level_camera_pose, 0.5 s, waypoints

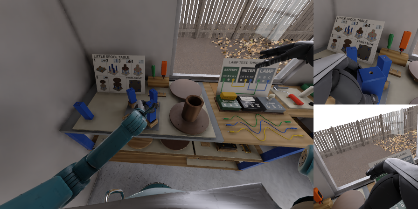R 380 172 373, -63 57 52, 64 0 77, 96, tips 15 -12 123, 21 106 124, 4 106 125. L -35 443 371, 53 71 46, 66 0 -75, 29, tips 15 -25 124, 21 -68 125, 4 -69 125. Base. Head -6 48. Camera 626, 0 74 67, 100 0 0
R595543343437557552564500577096t500500500i500500500m500500500 L491611343553571546566500425029t500500500i500500500m500500500 B500500500 E500500

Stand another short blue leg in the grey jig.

L491614343553571547566500425015t502487497i500509497m500503499 E501500
